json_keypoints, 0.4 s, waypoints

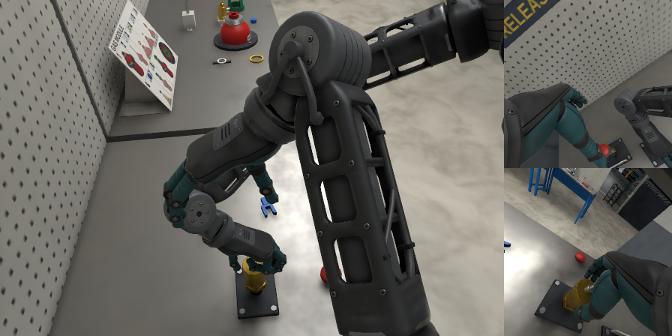R 475 -119 972, 1 2 -100, -100 10 0, 58, tips 15 10 124, 24 83 125, 6 83 125, -10 40 66. L 509 -12 1300, 0 0 -100, -100 0 0, 96, tips 15 12 123, 21 -106 124, 4 -106 125, -13 -107 122. Base. Camera 486 322 1669, -3 -73 -69, -100 8 -5
{"right": {"points": [474.7, -122.0, 1091.6, 514.3, -123.2, 971.7, 436.4, -115.6, 971.5], "thumb": [14.9, 10.0, 124.2], "index": [24.0, 83.1, 125.3], "middle": [6.4, 83.5, 125.0], "ring": [-9.9, 40.5, 66.0]}, "left": {"points": [508.7, -12.3, 1419.6, 450.7, -12.2, 1299.6, 566.7, -12.2, 1299.6], "thumb": [15.1, 12.0, 123.1], "index": [21.1, -105.7, 124.2], "middle": [4.0, -106.2, 125.3], "ring": [-12.5, -106.9, 121.6]}, "base": [0.0, 0.0, 0.000]}

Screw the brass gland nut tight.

{"right": {"points": [474.8, -121.6, 1091.9, 505.2, -110.8, 972.1, 445.6, -131.2, 971.7], "thumb": [15.0, 18.1, 124.3], "index": [24.0, 74.4, 125.3], "middle": [6.4, 74.8, 125.1], "ring": [-9.9, 40.5, 66.1]}, "left": {"points": [508.6, -12.3, 1419.6, 450.6, -12.3, 1299.6, 566.6, -12.2, 1299.6]}, "base": [-0.6, 0.1, 0.000]}
